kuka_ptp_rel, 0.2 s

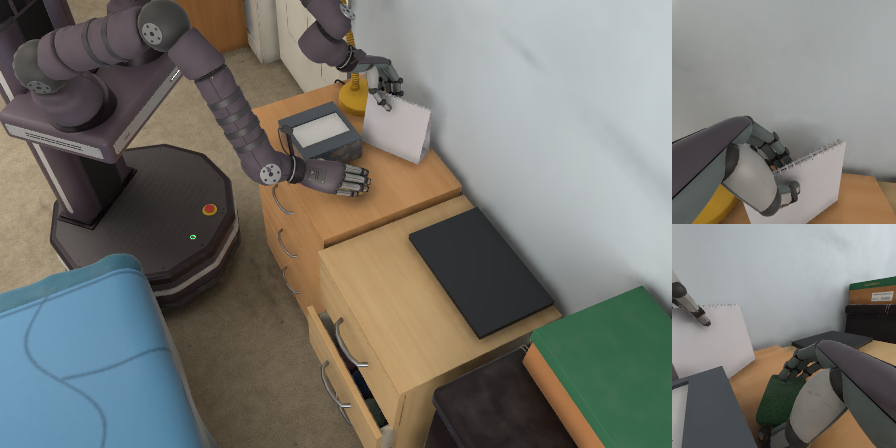R joints -19 64 -37 91 138 48 -102, 725 -35 24, 29 64 -71, 95 -13 27, 66, tips 17 2 139, 21 80 140, 4 87 141, -13 94 136, -27 80 121. L joints -15 50 -8 77 100 -41 -36, 782 132 134, 54 -21 -82, -37 -93 -1, 15, tips 15 -27 139, 21 -56 140, 4 -56 140, -12 -54 137, -28 -54 121. Torso joints 409. Camera 1047 -1049 1169, -20 59 -78, 95 33 0

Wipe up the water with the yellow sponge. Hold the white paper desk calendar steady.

R: PTP_REL {A1 0.39, A2 -1.52, A3 -0.52, A4 1.16, A5 -1.51, A6 0.56, A7 0.45}
R: GRIP(51.6)
L: GRIP(0.2)
